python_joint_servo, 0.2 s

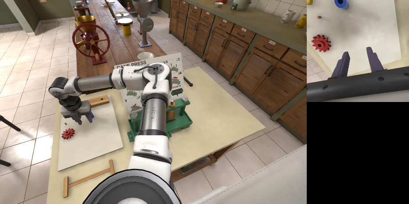R joints 34 95 -98 105 -87 81 79, 710 150 123, 0 0 -100, -16 -99 0, 40. Torso joints 675. Base. Head -22 49. Camera 243 -29 684, 61 -25 -75, -37 -93 0
arm.servo_j([0.594, 1.662, -1.717, 1.831, -1.518, 1.410, 1.386])
arm.gripper.move(0.040)
torso.move(0.675)
base.move(0.000, 0.000, 0.000)
head.move(-0.383, 0.849)

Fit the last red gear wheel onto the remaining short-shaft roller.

arm.servo_j([0.452, 1.621, -1.745, 1.712, -1.548, 1.385, 1.353])
